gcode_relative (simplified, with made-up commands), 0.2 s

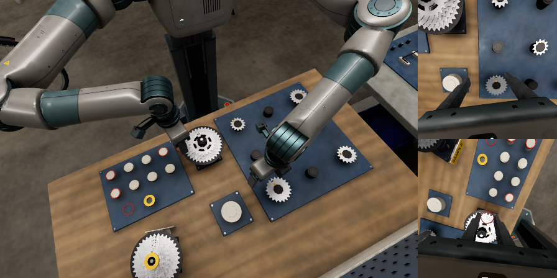R 486 -209 163, 4 1 -100, -97 -25 -4, 39. L 663 23 109, -1 0 -100, -25 97 0, 103. Base. Camera 797 -178 799, -42 9 -90, 33 94 -6

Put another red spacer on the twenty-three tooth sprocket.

T1 G91 G1 X-4.5 Y38.9 Z-1.9 A0.0 B-0.3 C0.0 S29.0
T2 G91 G1 X24.7 Y20.3 Z-21.8 A0.0 B0.0 C-1.4 S102.6
